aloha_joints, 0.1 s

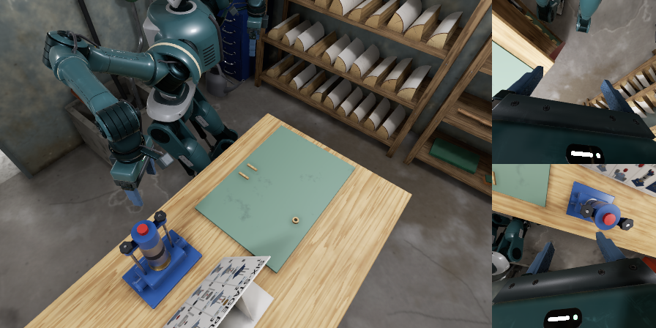R joints 45 142 -56 92 -56 90 -40, 112 -636 325, 0 -1 -100, 2 -100 1, 80. L joints 110 36 -78 130 -62 97 -82, 271 98 273, 0 0 -100, 0 100 0, 110. Torso joints 387. Base. Camera 401 -994 937, -8 60 -79, 99 16 2
[1.922, 0.623, -1.364, 2.275, -1.082, 1.687, -1.430, 1.00, 0.785, 2.486, -0.978, 1.609, -0.985, 1.579, -0.702, 0.73, 0.387, 0.000, 0.000, 0.000]

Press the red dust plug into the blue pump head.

[1.921, 0.622, -1.365, 2.275, -1.084, 1.686, -1.430, 1.00, 0.924, 2.511, -0.936, 1.750, -1.028, 1.667, -0.582, 0.73, 0.388, 0.000, 0.000, 0.000]
